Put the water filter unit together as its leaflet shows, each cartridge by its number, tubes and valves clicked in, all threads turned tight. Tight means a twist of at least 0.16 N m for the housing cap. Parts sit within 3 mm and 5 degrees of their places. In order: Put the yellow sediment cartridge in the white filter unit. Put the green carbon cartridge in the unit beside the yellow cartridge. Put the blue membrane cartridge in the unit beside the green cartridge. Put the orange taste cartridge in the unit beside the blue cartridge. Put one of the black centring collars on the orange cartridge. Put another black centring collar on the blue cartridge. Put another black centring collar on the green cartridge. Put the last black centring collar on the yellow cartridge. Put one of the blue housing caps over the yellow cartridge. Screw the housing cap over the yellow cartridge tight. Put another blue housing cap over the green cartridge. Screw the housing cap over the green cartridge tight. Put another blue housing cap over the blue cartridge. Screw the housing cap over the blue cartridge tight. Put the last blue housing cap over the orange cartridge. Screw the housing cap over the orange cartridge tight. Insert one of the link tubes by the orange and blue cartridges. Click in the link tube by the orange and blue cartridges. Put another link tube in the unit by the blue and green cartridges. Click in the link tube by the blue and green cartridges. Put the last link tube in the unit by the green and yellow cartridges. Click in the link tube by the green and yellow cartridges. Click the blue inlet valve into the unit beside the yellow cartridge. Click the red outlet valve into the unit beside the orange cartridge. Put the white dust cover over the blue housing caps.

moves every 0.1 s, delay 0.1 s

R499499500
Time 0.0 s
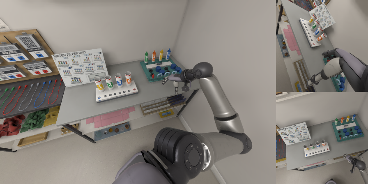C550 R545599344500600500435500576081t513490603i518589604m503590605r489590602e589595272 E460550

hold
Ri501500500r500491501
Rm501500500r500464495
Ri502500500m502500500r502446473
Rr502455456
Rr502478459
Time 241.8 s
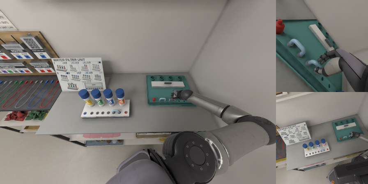C551 R570654360500600500500500600015t513526605i519554605m506554605r492534555e596577274 E469552

Rt500505500i500495500m500495500
Rt500501500i500494500m500495500
Rt500505498i500498499m500499499
Rt501510496i500497498m499498498r500500499
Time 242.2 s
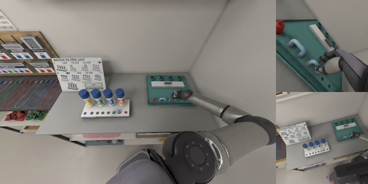C551 R570654360500600501500499600009t513528605i520550606m506550606r492534555e596577274 E469552

Rt502515495i499497498m499497498r500500497
Ri499495498m499495498
Rt501512496
Rt501511496r500500498
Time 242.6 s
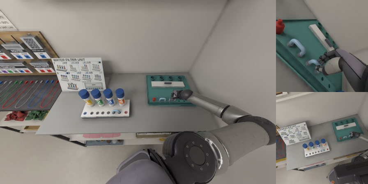C551 R570654360500600500500500600007t513531604i520550605m505551605r492534553e596577274 E469552

Ri499494498r500500498
Rr500500498
hold
Rr500500498
R499494500
R499485500
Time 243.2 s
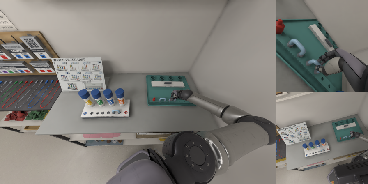C551 R570654360500600500500500600007t513531604i520550605m505550605r492534550e596577274 E469552

R496474499r500501498
R490466497
R479461495
R465459493
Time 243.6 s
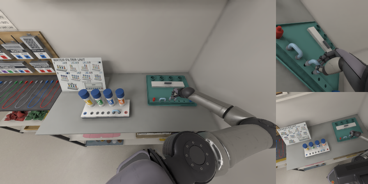C551 R569647360500600501500499600007t513531604i520550605m505550605r492535548e597576271 E469552

R453459491r500501500
R445462489
R441465488
R439467487
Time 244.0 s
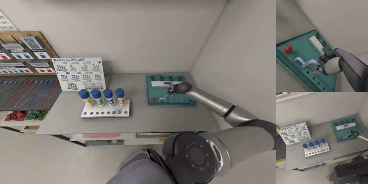C551 R555633357500600501500499600007t513531604i520550605m505550605r492535547e597576271 E469552

R439468487
R438469486499499500500
R438469487
R438470487
